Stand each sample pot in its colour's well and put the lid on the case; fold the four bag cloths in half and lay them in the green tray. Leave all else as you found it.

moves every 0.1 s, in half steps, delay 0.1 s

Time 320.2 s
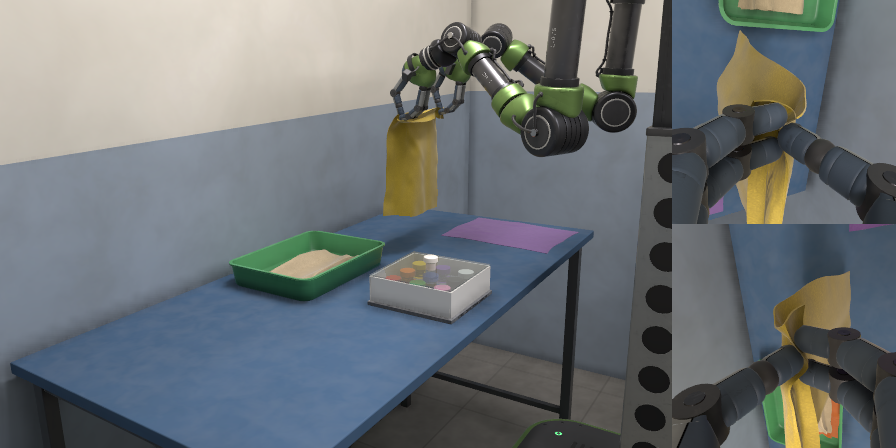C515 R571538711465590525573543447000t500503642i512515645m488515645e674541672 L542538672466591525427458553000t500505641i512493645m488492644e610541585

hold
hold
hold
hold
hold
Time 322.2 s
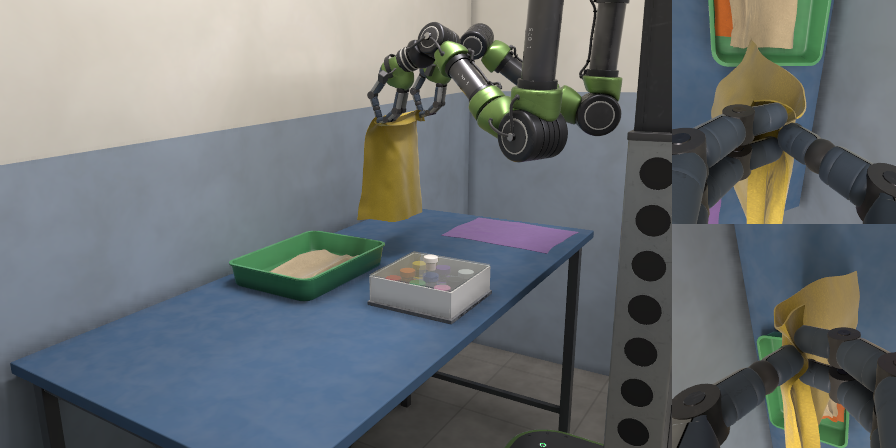C515 R553538696465590525573543447000t500503642i512515645m488515645e659541658 L524538657466591525427458553000t500505641i512493645m488492644e595541572

L499502498 B513561500
B513561500
B513560500
B513557500
B512552500
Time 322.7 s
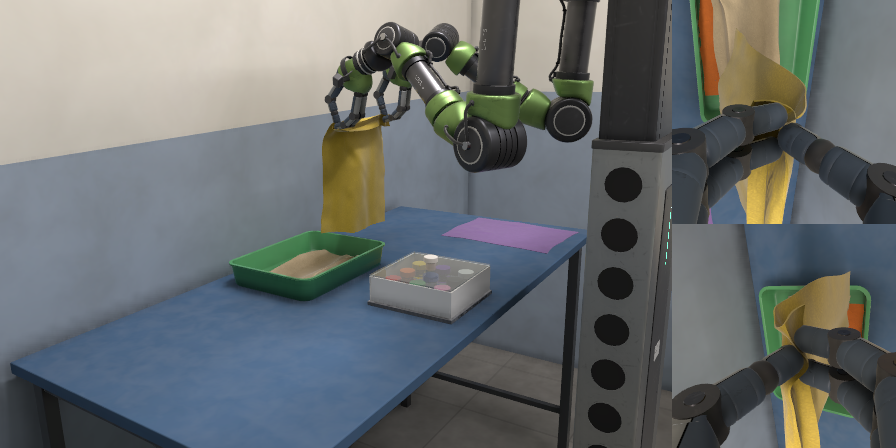C515 R525538671466590525573543447000t500503642i512515645m488515645e629541631 L496538632466591525427458553000t500505641i512493645m488492644e565541545

B510545500
B508537500
R507502502500500500500 B506528500
B504518500
L507500502498500501500 B501508500
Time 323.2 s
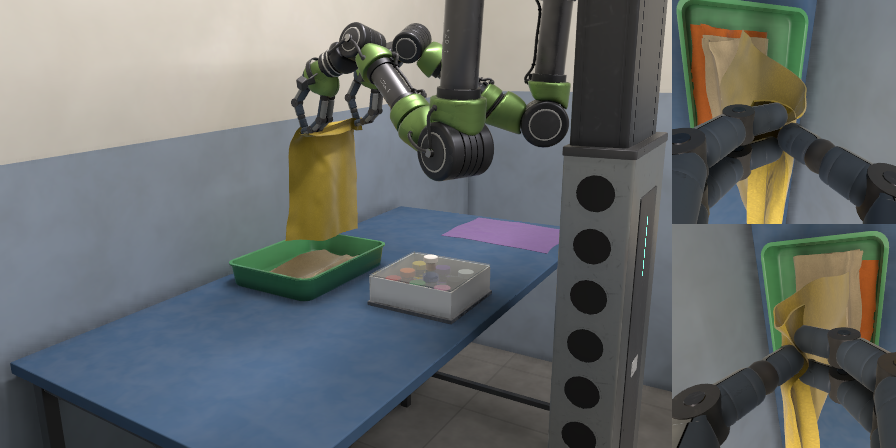C515 R511538658466590526573543447000t500503642i512515645m488515645e616541620 L482539619466591526427458553000t500505641i512493645m488492644e552541533

hold
hold
hold
L499502498
R498500497
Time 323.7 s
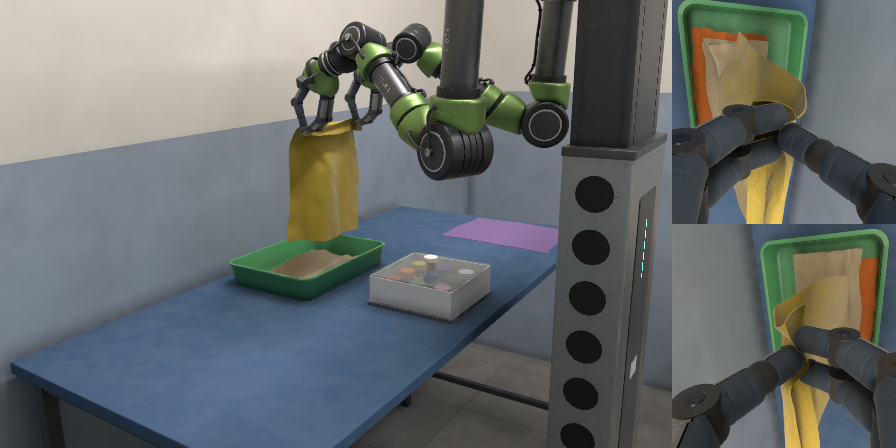C515 R511538658466590525573543447000t500503642i512515645m488515645e614541619 L482538619466591525427458554000t500505641i512493645m488492644e550541532

hold
hold
hold
hold
hold
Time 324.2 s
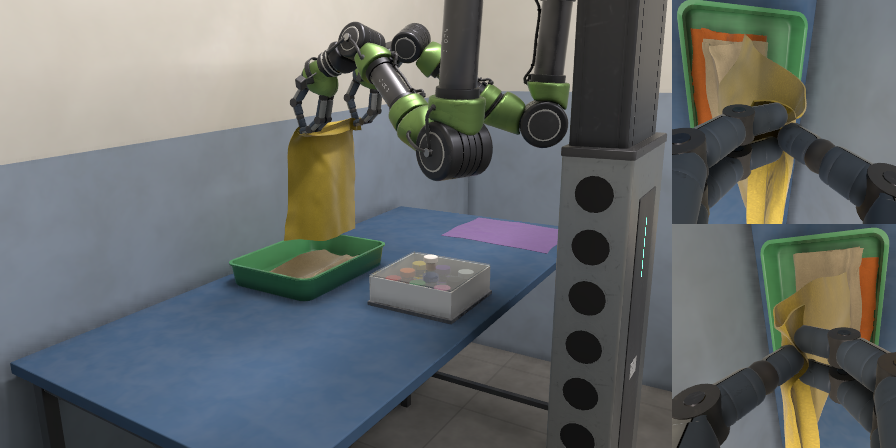C515 R511538658466590525573543447000t500503642i512515645m488515645e614541619 L482538619466591525427458554000t500505641i512493645m488492644e550541532

hold
hold
hold
hold
hold
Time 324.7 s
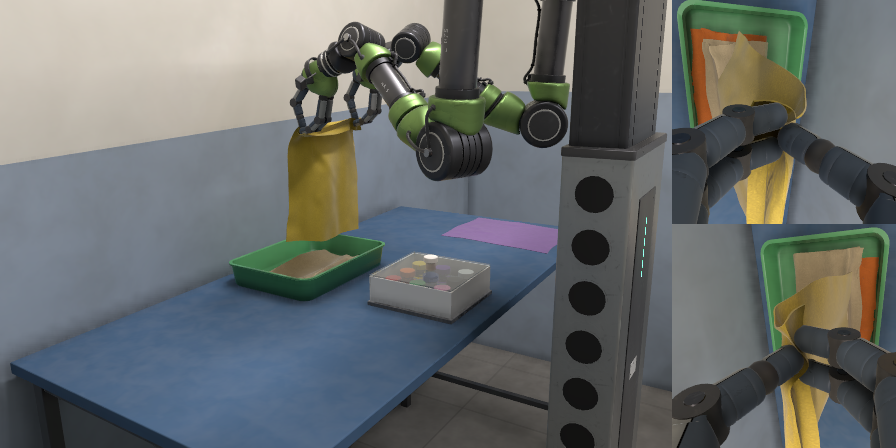C515 R511538658466590525573543447000t500503642i512515645m488515645e614541619 L482538619466591525427458554000t500505641i512493645m488492644e550541532

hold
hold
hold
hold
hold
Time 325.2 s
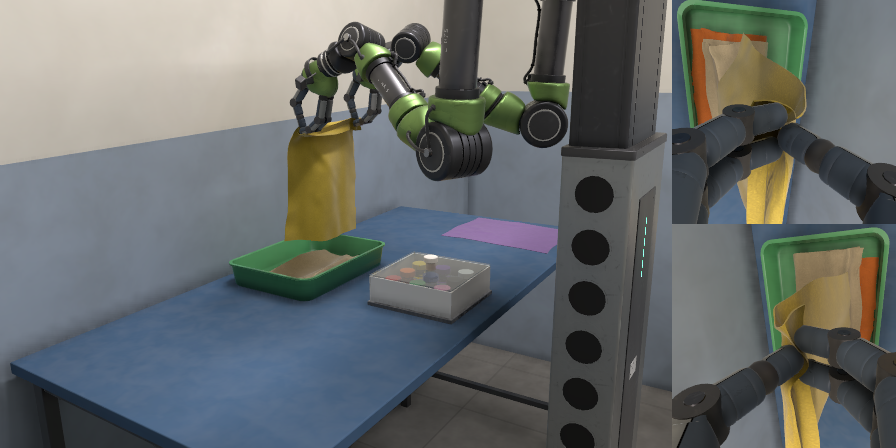C515 R511538658466590525573543447000t500503642i512515645m488515645e614541619 L482538619466591525427458554000t500505641i512493645m488492644e550541532

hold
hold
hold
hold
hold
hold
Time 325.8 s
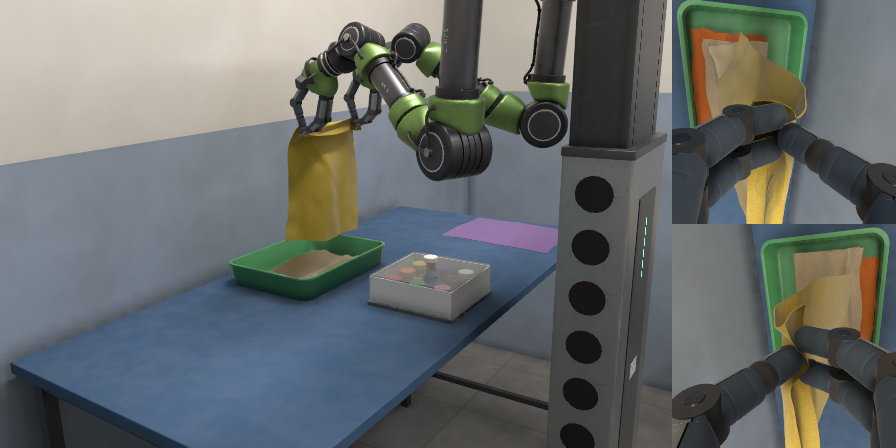C515 R511538658466590525573543447000t500503642i512515645m488515645e614541619 L482538619466591525427458554000t500505641i512493645m488492644e550541532

R502504499 L502504499
R505514496 L505514496
R510526493 L510526493
R513534491 L513534491
R516538491 L515538489
R516540491 L516540491
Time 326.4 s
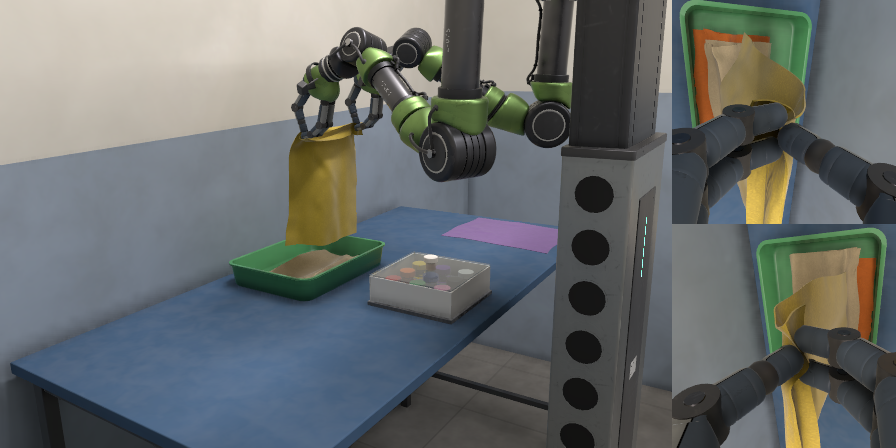C515 R512542657466590525573543447000t500503642i512515645m488515645e617541618 L483542618466591525427458554000t500505641i512493645m488492644e552541529

R514542492 L516540491
R513542491 L515540489
R513542491 L515540489
R513540491 L513542491
R512542493498500501500 L510542493
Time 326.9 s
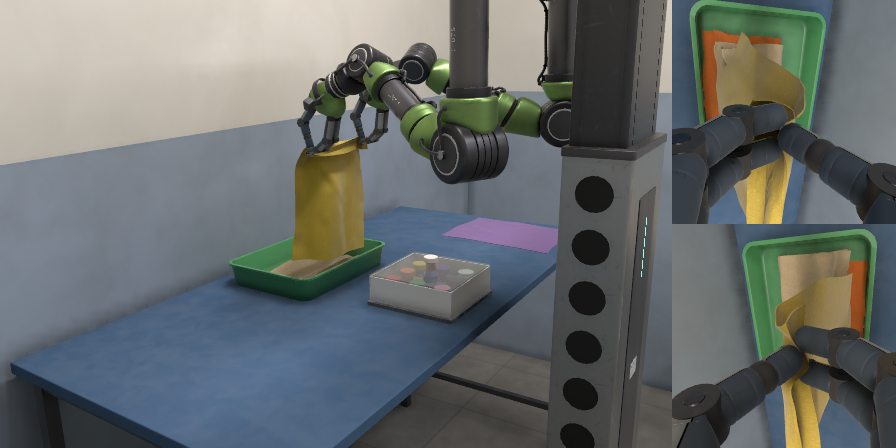C515 R514550656466590525573543447000t500503642i512515645m488515645e625541616 L486550616466591525427458554000t500505641i512493645m488492644e555541523

R506542498 L506542495
R501540502 L500540500
R492536506 L492536506
R485532511499500498500 L484530509
R477524517 L477524517499500498500
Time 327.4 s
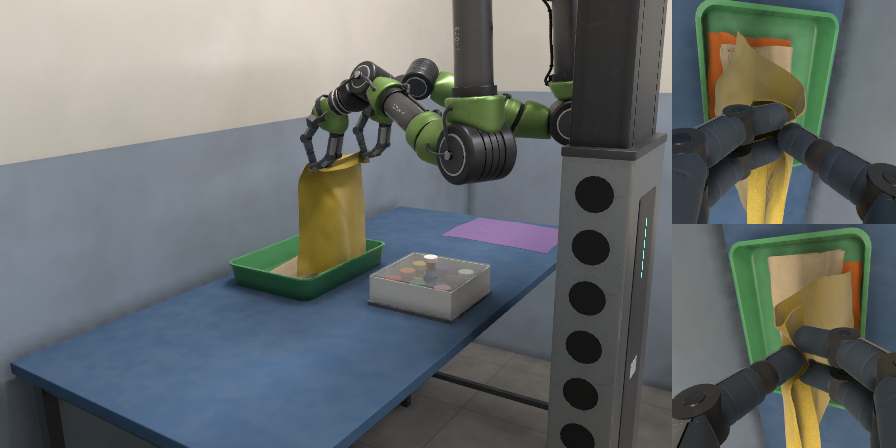C515 R515559655465590525573543447000t500503642i512515645m488515645e629540616 L486559616466591525427458554000t500505641i512493645m488492644e557541520

R473518520499500498500 L473518520
R469514522498500497500 L468514524499500498500
R468512524 L468512524498500497500
R468512524 L468512524
R468514524499500498500 L469514522498500497500
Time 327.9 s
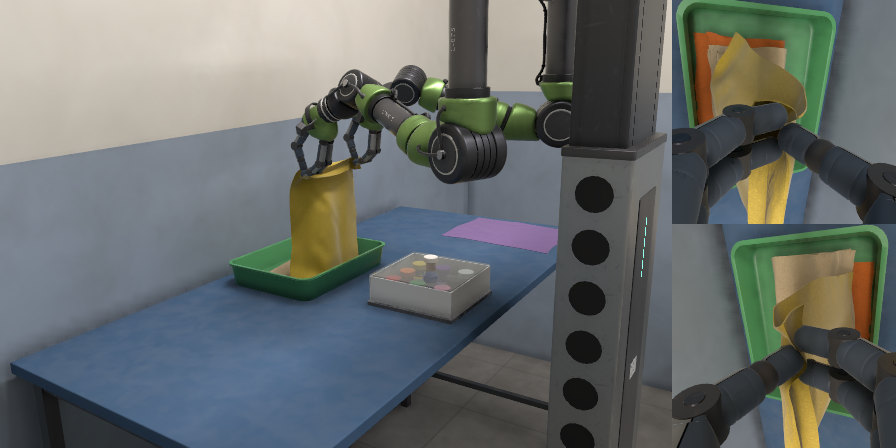C515 R508563660467592523574540446000t500503642i512515645m488515645e620541617 L480563621468592523426460554000t500505641i512493645m488492644e553541527

R469516522498500497500 L471516521
R471518521 L471518521499500498500
R474518519 L474518519499500498500
R479516518499500498500 L477516517
R487510512 L486510508
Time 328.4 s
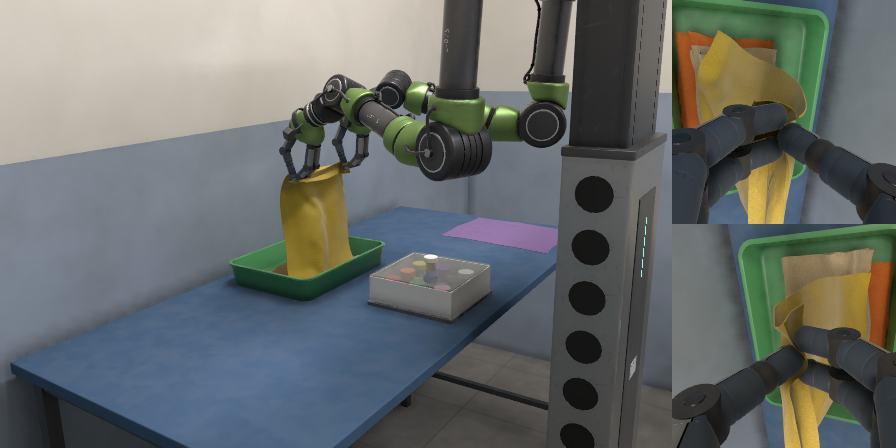C515 R502567665469592522575538445000t500503642i512515645m488515645e612541619 L473567626469593522425462555000t500505641i512493645m488492644e549541534

L492506503500500500500
hold
R503502498
L502500499
hold
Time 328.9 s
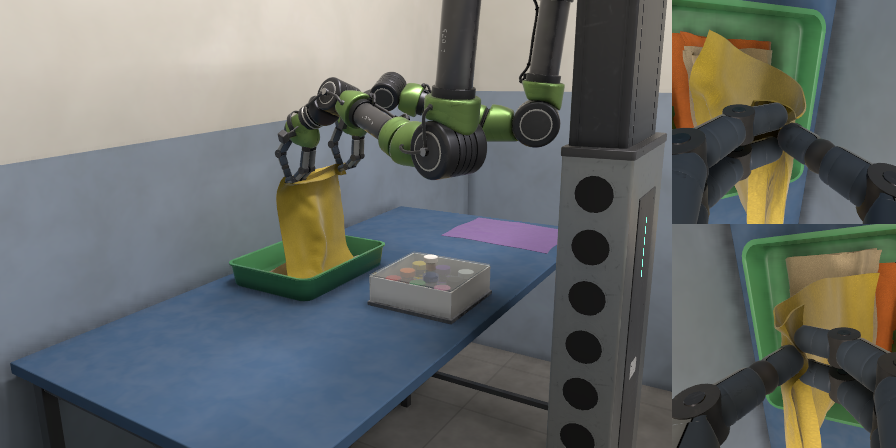C515 R500568666469593522575537445000t500503642i512515645m488515645e611541620 L471568627470593522425462555000t500505641i512493645m488492644e548541534

hold
hold
R492514503 L494514505499500498500
R484526509499500498500 L484526509
R476536515498500497500 L477536512498500497500
R473540517498500497500 L473540514498500497500
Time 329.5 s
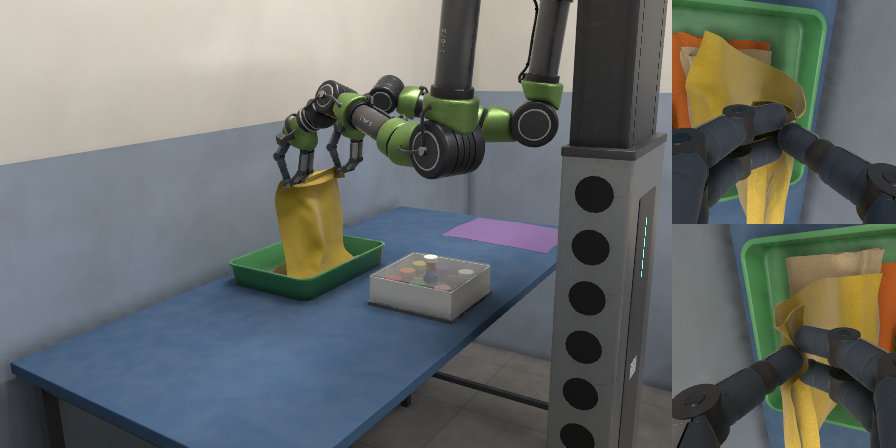C515 R498571667470593521575536445000t500503642i512515645m488515645e609541621 L469571628471593521425464555000t500505641i512493645m488492644e547541536

R473542517498502497500 L473542517498500497500
R475542516498502497500 L475542516498500497500
R473540514498500497500 L473540514498500497500
R475542516498500497500 L473542514498500497500
R472542516498500497500 L472542516498500497500
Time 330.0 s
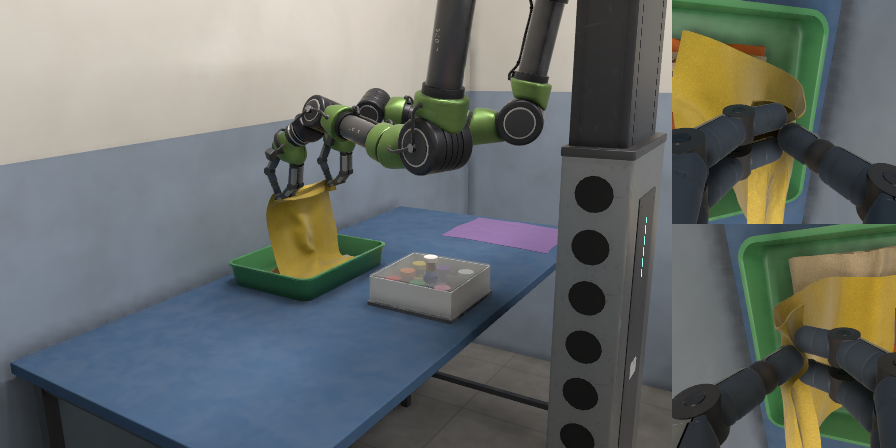C515 R492580671473594519576533444000t500503642i512515645m488515645e602540623 L463580632473594519424467556000t500505641i512493645m488492644e542540542

R473542517498500497500 L475542516498500497500
R472542516498500497500 L475542516498500497500
R475542516498500497500 L473542514498500497500
R475542516498500497500 L472542516498500497500
R475540516498500497500 L473542514498500497500
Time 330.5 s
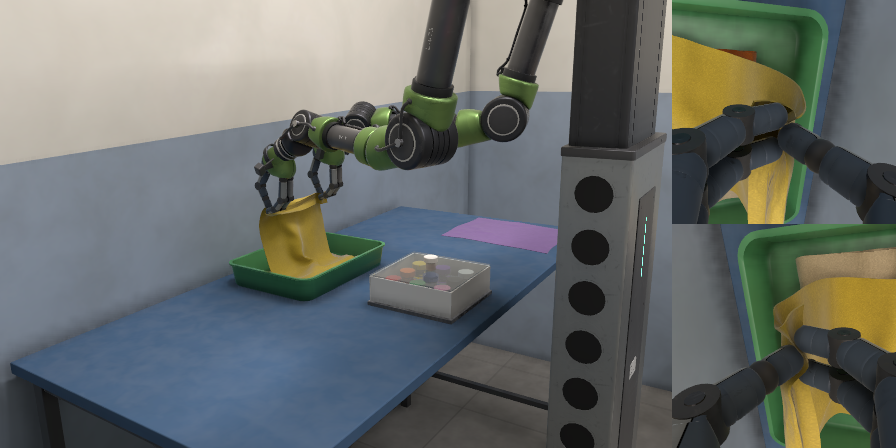C515 R486589675476596517577530443000t500503642i512515645m488515645e594538626 L457589636476596517423471556000t500505641i512493645m488492644e537538548

R473542517498500497500 L475542516498500497500
R475540516498500497500 L475540516498500497500
R476536515498500497500 L476536515498500497500
R481530511 L480530510
R489518505499500498500 L489518505
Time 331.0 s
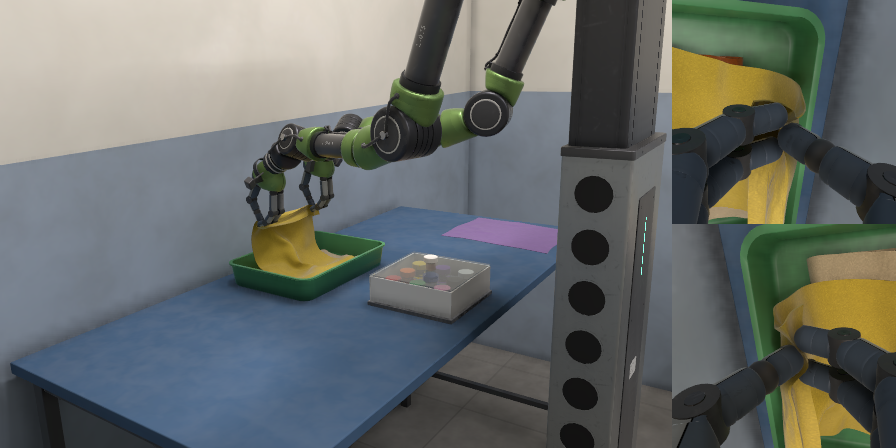C515 R480598679479596516578526443000t500503642i512515645m488515645e585535630 L451598639479596515422474557000t500505641i512493645m488492644e531535555

R496510501
L500502500
hold
hold
hold
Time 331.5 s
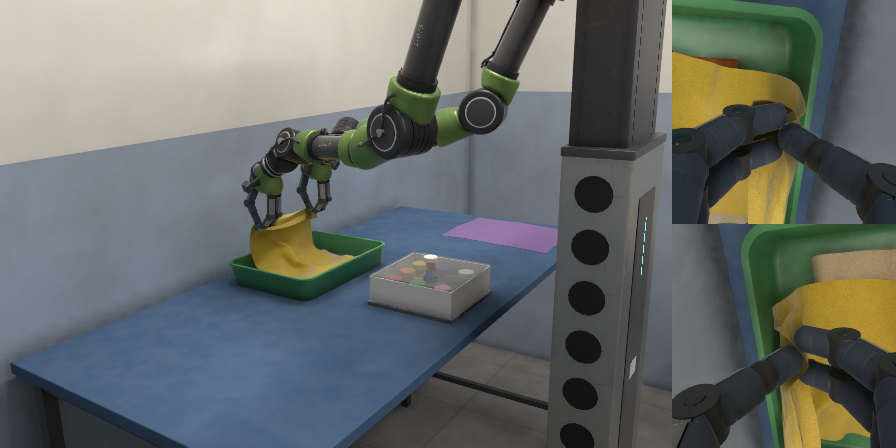C515 R479599679479597515578526443000t500503642i512515645m488515645e584534630 L450599639479596515422474557000t500505641i512493645m488492644e530535555

R511506492499500498500 L510506493498500497500
R520512483498500497500 L518512484496500495500
R529518476496500495500 L528518477495500494500
R533520474495500494500 L531520475497500492500
R536520471495500494500 L533524474495500494500
R536522471494500492500 L531522475495500494500
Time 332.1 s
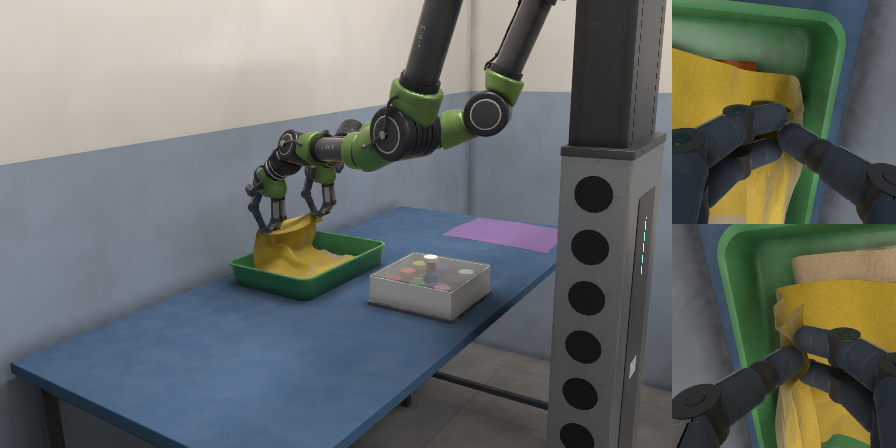C515 R484602675482598513579522442000t500503642i512515645m488515645e588536628 L455602636483598513421478557000t500505641i512493645m488493644e533536552

R534522472495500494500 L531524475494502492500
R534524472495500494500 L530524473494500492500
R534524472495500494500 L528524474494500492500
R533524474494500492500 L528526474495500494500
R533528474494500492500 L528528477495500494500
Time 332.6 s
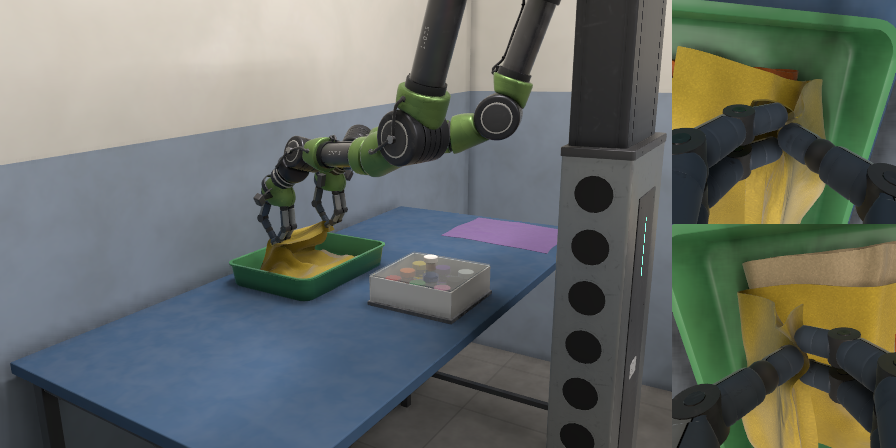C515 R491607669487599509579516441000t500503642i512515645m488515645e593538626 L461607630488599509420485558000t500505641i512493645m488493644e536537549

R529530476494500492500 L526530478494500492500
R528532477494500492500 L525532479494500492500
R528534477494500492500 L523534481494500492500
R528536477494500492500 L522536479494500492500
R528536477494500492500 L522536479494500492500
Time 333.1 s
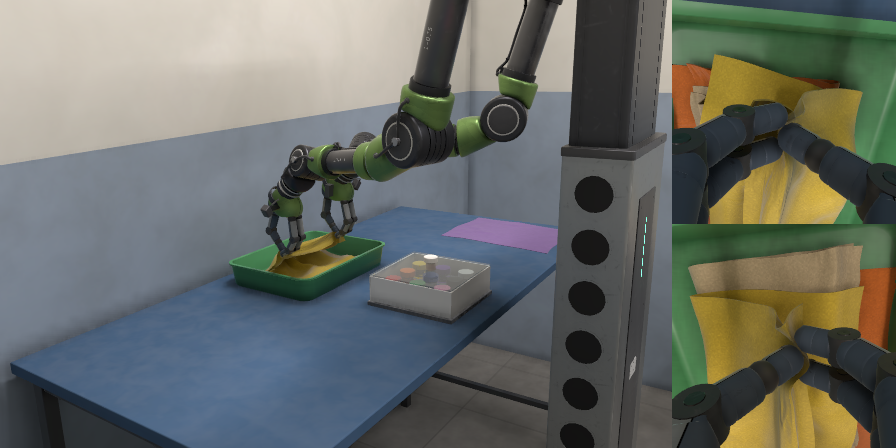C515 R498613663493600505580508441000t500503642i512515645m488515645e595538625 L467614626494600505420492559000t500505641i512493645m488493644e537538548

R528536477494500492500 L522534479494500492500
R526534478495500494500 L521534482495500494500
R523530481495500494500 L520530483495500494500
R520526483496500495500 L515524487496500495500
L510516490
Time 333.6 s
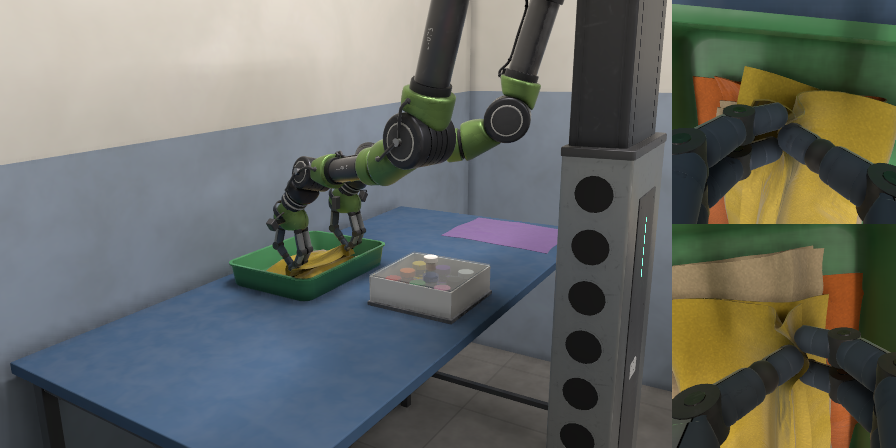C515 R503621659499600501581501441000t500503642i512515645m488515645e597539624 L471621622499600501419499559000t500505641i512493645m488493644e537538547

R506508495499500498500
hold
hold
R502508499 L500508500
R500514500 L497514500
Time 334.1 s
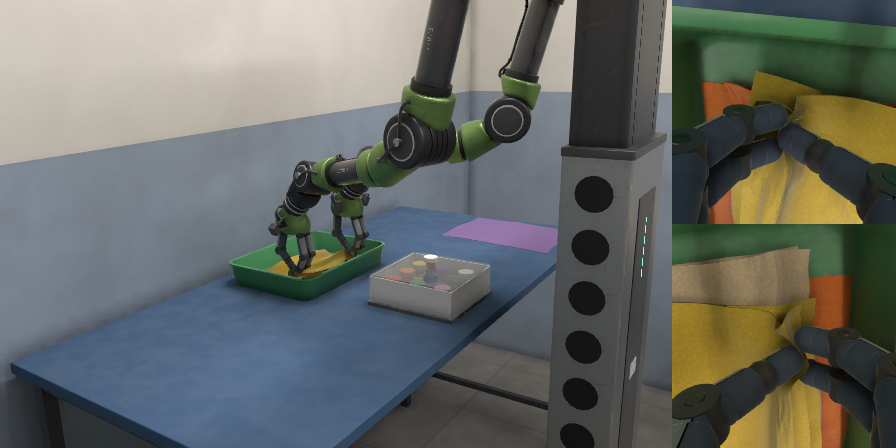C515 R504622658500600500581500441000t500503642i512515645m488515645e597539624 L472622621500600500419500559000t500505641i512493645m488493644e537538547

R499518498 L496520498
R499516498 L496520498
R499510498 L496514498
hold
hold
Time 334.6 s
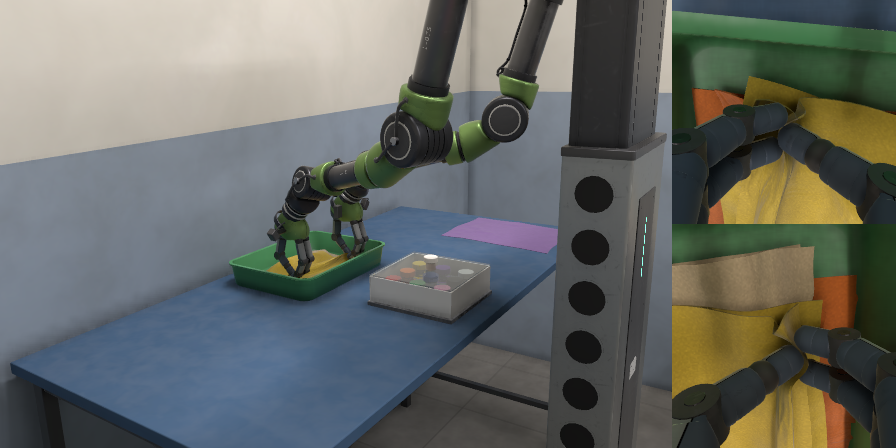C515 R504625658500600500581500441000t500503642i512515645m488515645e595538624 L471625621500600500419500559000t500505641i512493645m488493644e536538549

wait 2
R503502500t500512492i500487495m500489496 L503502498t500489495i500510495m500510496
R503502498t500497499i500496499m500497499 L505502496t500501500i500499499m500500499
R506502495t500478503i500506501m500506501 L506502495t500515504i500487502m500488502
R508502494t500477504i500510502m500509502 L506500495t500520505i500483502m500483502
R508500494t500476503i500511502m500510502 L506500495t500518504i500484502m500484502
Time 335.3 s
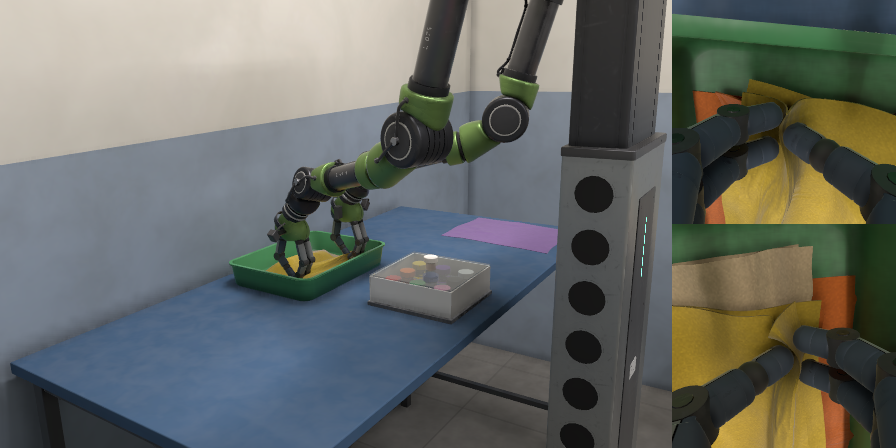C515 R504625657500600500581500441008t500491643i512516645m488517645e595538624 L472626620500600500419500559008t500513643i512487645m488487645e536538548

R506500495t500487501m500506501 L508500494i500491501m500491501
R506502495t500494500 Lt500503500i500497500m500497500
R506502495i500501500 L506502495
R505496496 L505496496
R503490498 L503490498
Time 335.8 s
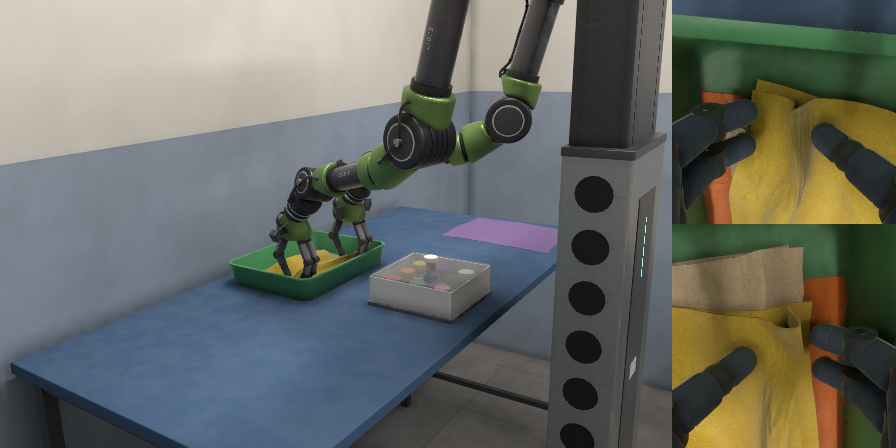C515 R506625657500600500581500441033t500474645i512525647m488525647e597539624 L473625619500600500419500559033t500525645i512476647m488476646e538538547

R502482499 L503482500
R502476499 L503474500
R500464500 L502464499
R502454499 L502454499
R502442499 L502444499
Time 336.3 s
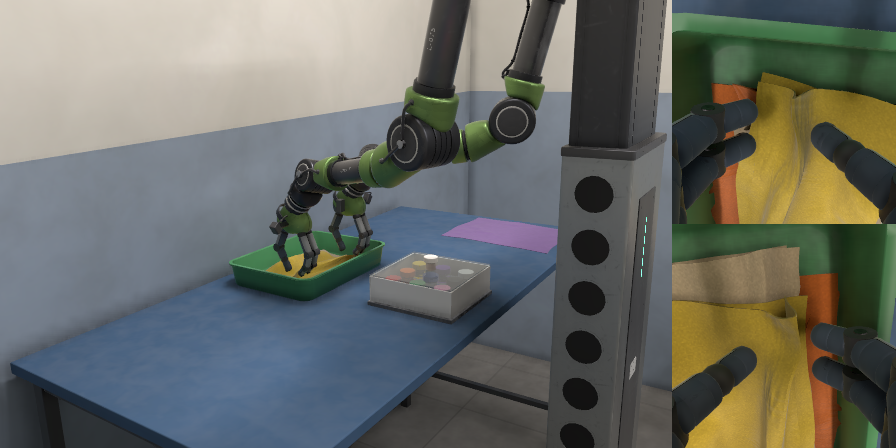C515 R505618657500600500581500441033t500474645i512525647m488525647e600539623 L473619619500600500419500559033t500525645i512476647m488475646e539539545

R502436499 L500436500
R502432499 L500428500
R500432500 L502428499
R500444500 L502440499
R502458499 L502458499
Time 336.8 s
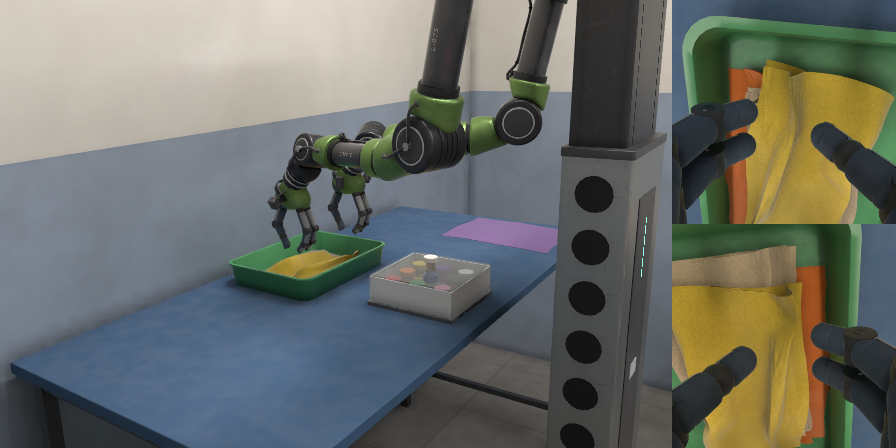C515 R505604657500600500580500441033t500474645i512525647m488525647e602540622 L473604620500600500419500559033t500525645i512476647m488475646e541540542

L502476499
R502492499
hold
hold
R494510495500504500500t500496500i500504500m500504500 L499510506500496500500t500505500i500495500m500496500
R486518491500510500500t500489500i500511500m500511500 L500520510500490500500t500509500i500491500m500492500
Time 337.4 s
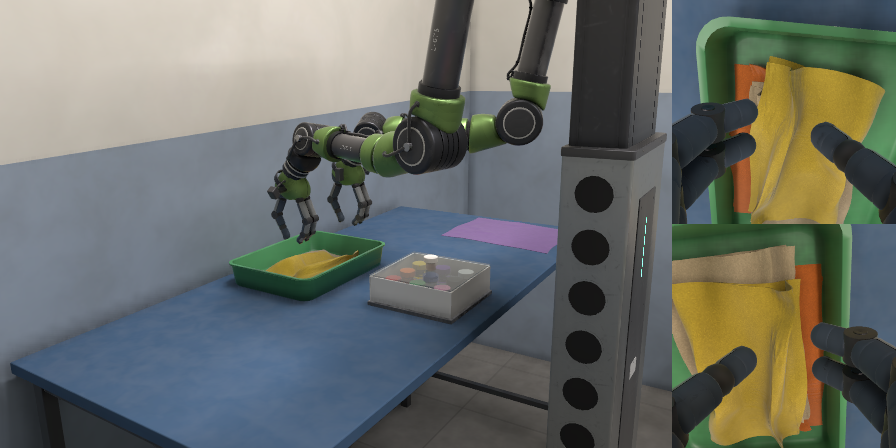C515 R505601657500600500580500441034t500474645i512525647m488525647e602540622 L473601620500600500419500559033t500526645i512476647m488475646e541540542

R476526488500514500500 L499528516500486500500m500492500
R473528487500514500500 L499530516500486500500
R472530486500514500500 L501530514500486500500
R474530484500516500500 L501530514500484500500
R474530484500516500500 L501530514500484500500
